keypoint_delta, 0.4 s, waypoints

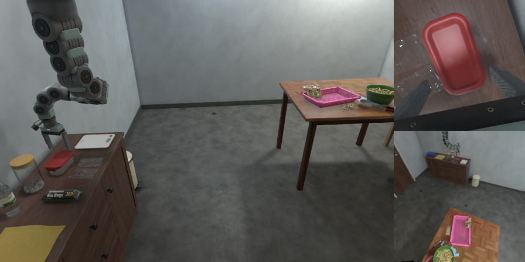R -809 739 1167, 0 100 1, -97 0 23, 110. Base. Camera 1659, -2 50 87, 100 5 0

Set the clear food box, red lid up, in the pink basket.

R500511472504500512499501482
